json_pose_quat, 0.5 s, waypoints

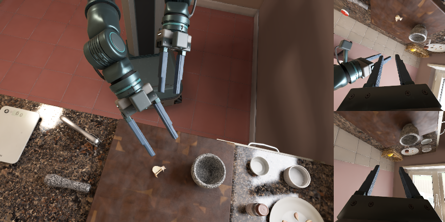R 878 -109 313, 74 37 -57, -44 90 1, 57. L 746 -64 327, 83 -24 -51, 1 91 -41, 34. Camera 1011 -156 796, -39 14 -91, 21 98 6
{"right": {"position": [0.878, -0.109, 0.313], "rotation": [0.452, -0.199, 0.863, 0.108], "gripper": 0.057}, "left": {"position": [0.746, -0.064, 0.327], "rotation": [0.457, -0.092, 0.864, -0.190], "gripper": 0.034}}

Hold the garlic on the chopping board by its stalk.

{"right": {"position": [0.878, -0.109, 0.189], "rotation": [0.460, -0.198, 0.859, 0.110]}, "left": {"position": [0.746, -0.064, 0.203], "rotation": [0.464, -0.092, 0.860, -0.193]}}
